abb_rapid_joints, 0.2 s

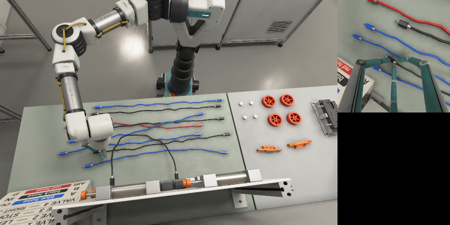R joints 100 53 -98 76 -104 86 108, 656 -408 25, 12 -28 -95, -9 95 -29, 26, tips 0 -19 199, 17 10 200, -16 10 199. Torso joints 291. Base. Camera 797 -125 904, -38 3 -93, -6 100 6
MoveAbsJ [99.7,52.9,-98.2,76.2,-104.2,86.2,107.9], vmax, fine, tool0;
g_MoveTo 25.6;
Set_thumb [0.0,-19.0,199.2];
Set_index [17.1,9.6,199.7];
Set_middle [-16.3,9.6,199.2];
Set_torso [291.0];
Set_base [0.0,0.0,0.0];

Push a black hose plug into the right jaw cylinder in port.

MoveAbsJ [98.3,50.8,-96.5,66.5,-97.6,88.2,99.0], vmax, fine, tool0;
g_MoveTo 25.7;
Set_thumb [0.0,-18.8,199.2];
Set_index [17.5,9.7,199.8];
Set_middle [-16.6,9.8,199.2];
Set_base [0.1,0.0,0.0];
